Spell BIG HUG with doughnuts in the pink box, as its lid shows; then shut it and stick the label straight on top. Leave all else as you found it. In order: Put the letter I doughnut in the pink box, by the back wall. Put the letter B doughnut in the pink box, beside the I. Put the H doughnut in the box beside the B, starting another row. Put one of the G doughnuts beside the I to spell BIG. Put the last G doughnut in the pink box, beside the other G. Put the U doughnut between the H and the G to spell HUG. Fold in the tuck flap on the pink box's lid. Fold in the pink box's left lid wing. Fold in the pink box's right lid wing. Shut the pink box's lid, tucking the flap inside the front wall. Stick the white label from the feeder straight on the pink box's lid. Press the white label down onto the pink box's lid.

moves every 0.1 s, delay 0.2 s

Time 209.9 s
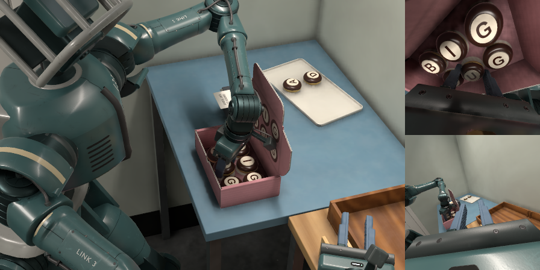C540 R557687418522500598598500478028e473697383 L505758523481597512447500415050e505681586

hold
hold
L500500500500500500510
hold
hold
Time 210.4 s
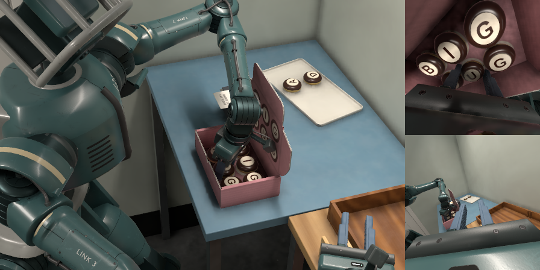C540 R557687418522500598598500478028e473697383 L505760523481597512447500415050e505682587

hold
L501495500
L502487499
L504477497e500488498
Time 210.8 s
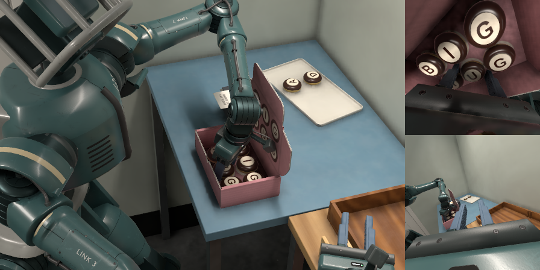C540 R557687418522500598598500478028e473697383 L505760523481597512447500415060e505682587

L507467495e500483498
L506459493500500500497e500482497
L502454489e501480495
L498449484500499499497e503478490
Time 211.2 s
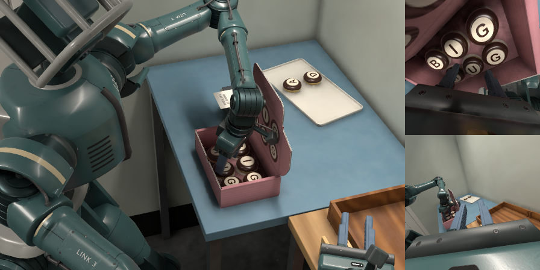C540 R557687418522500598598500478028e473697383 L507751522481597512447500415060e504678586

L496446477500498499500e505474485
L495448474500497500497
L495451475500497501500
L496459480500498501497
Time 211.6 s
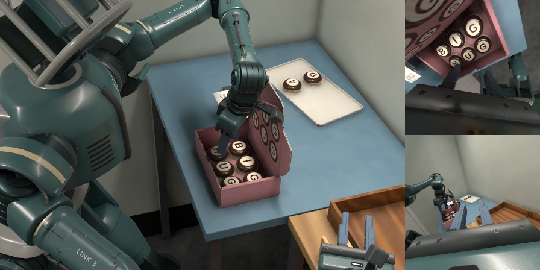C540 R557687418522500598598500478028e473697383 L507730516482598512448501415054e505669583

L498471486500499501500
L499483492500499501497
hold
L500499499500500500497
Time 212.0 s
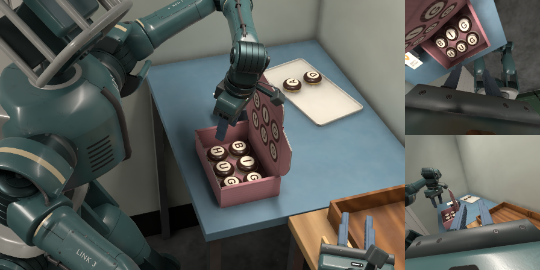C540 R557687418522500598598500478028e473697383 L505713507481598511450501413048e507660576

L500501500500500500500
L500501500500500500497
hold
L500500500500500500497
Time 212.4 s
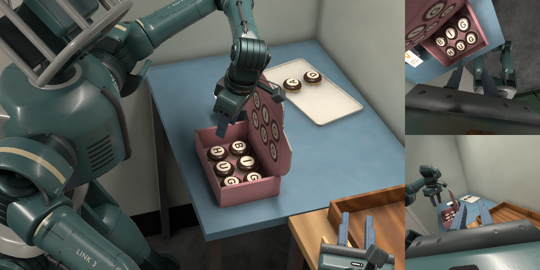C540 R557687418522500598598500478028e473697383 L505711507481597512451501413042e507660575

L500500501
L500500501500500500497
hold
L500500500500500500497
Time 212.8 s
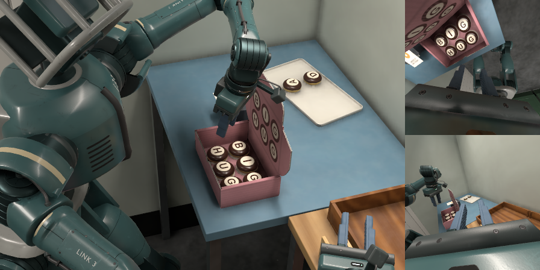C540 R557687418522500598598500478028e473697383 L505711507481597512451501413036e507660575

hold
L500500500500500500497 B499500501
B496499508
B490498521
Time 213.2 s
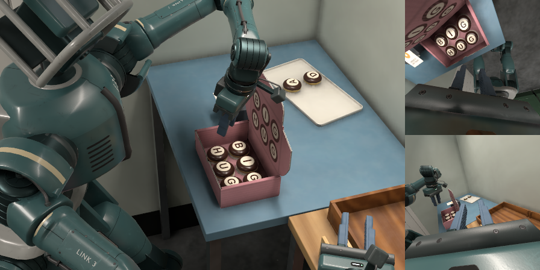C540 R557687418522500598598500478028e473697383 L505712507481597512451501413030e507660575

B483495537
L499500500 B477493551
B472492562
B469491570
